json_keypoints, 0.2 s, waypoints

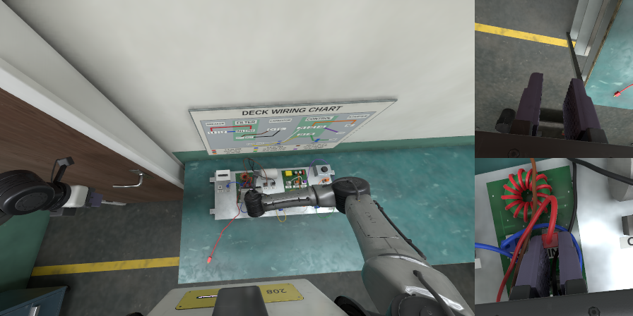R 358 -75 58, 54 0 -84, -1 -100 0, 13. L 300 450 337, 0 0 -100, 0 -100 0, 24. Base. Head -4 69. Camera 216 -4 852, 36 -2 -93, -6 -100 0
{"right": {"points": [294.2, -74.4, 159.6, 358.6, -58.4, 58.3, 358.3, -91.2, 58.2]}, "left": {"points": [299.8, 450.0, 457.4, 300.2, 428.0, 337.4, 300.1, 472.0, 337.4]}, "base": [0.0, 0.0, 0.000], "head": [-0.063, 1.201]}

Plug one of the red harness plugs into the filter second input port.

{"right": {"points": [294.6, -74.4, 154.5, 358.6, -64.8, 52.9, 358.4, -84.8, 52.9]}, "left": {"points": [300.0, 450.0, 457.4, 300.4, 427.9, 337.4, 300.2, 471.9, 337.4]}, "base": [0.0, -0.1, 0.000]}
